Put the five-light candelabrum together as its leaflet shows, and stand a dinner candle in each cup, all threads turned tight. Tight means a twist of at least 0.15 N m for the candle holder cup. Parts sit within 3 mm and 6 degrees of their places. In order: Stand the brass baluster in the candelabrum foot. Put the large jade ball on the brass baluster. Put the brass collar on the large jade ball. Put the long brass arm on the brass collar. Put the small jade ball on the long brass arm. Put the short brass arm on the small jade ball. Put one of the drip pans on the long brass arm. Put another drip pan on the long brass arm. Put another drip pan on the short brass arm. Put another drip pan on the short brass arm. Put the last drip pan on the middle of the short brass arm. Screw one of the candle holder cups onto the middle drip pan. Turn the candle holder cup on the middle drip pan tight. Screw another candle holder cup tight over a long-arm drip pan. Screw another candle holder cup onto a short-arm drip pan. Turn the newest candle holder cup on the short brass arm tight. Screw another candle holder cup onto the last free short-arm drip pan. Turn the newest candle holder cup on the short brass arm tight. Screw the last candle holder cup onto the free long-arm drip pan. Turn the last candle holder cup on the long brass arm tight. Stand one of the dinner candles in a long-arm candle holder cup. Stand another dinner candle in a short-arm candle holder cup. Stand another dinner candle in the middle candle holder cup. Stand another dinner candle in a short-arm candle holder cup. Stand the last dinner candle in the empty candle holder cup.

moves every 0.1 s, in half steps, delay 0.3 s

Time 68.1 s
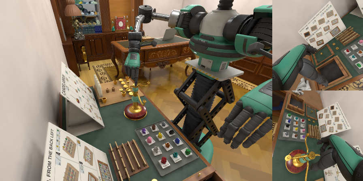C532 R499584414499600499488499401063t515494625i518601626m505544587r490540566l478539559e517514518 L564565310500600500592500539096t515512623i521394624m504394625r487393622l472396602e669533333

R499500504t500502501i499499500
R487510521t500508501i499493500
R475524541500502500500t500512501i500490500
R464538563500506500500t500512500i500492498
R458546577500508500500t500510497i500491490
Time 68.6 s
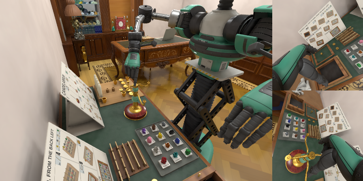C532 R499584415499600499488499401067t515489624i515599626m506544575r490540566l478539559e517515519 L564565310500600500592500539096t515512623i521394624m504394625r487393622l472396602e669533333

R455550585500508500500t500511490i500490484e522526551
R456552587501508499500t500511485i500496492e522522546
R459550587501510499500t500505490i500498493e525522546
R463548588500510500500t500502494e529524547
R470550590500510500500t500502500i501495497m500500499e532518547
